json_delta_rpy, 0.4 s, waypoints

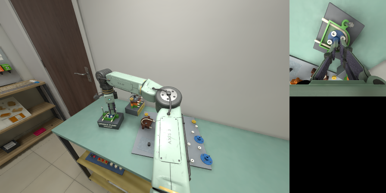R 625 421 895, 0 0 -100, 76 65 0, 11. Base. Camera 239 34 1315, 79 32 -52, 37 -93 0

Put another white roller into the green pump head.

{"arm": {"position": {"x": 0.3, "y": 0.0, "z": 0.0}, "rotation": {"roll": 0.1, "pitch": 0.1, "yaw": 0.1}, "grip": 0.21}}
